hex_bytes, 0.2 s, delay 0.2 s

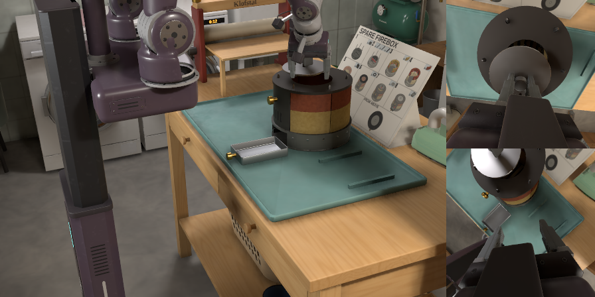R 207 499 1434, 11 90 42, 97 0 -24, 78. L 224 535 1653, 8 100 2, 31 0 -95, 27. Base. Camera 792, -2 45 90, 100 4 0

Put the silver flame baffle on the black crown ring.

8007F98018008008002CD80F809805800800800FFF800800800
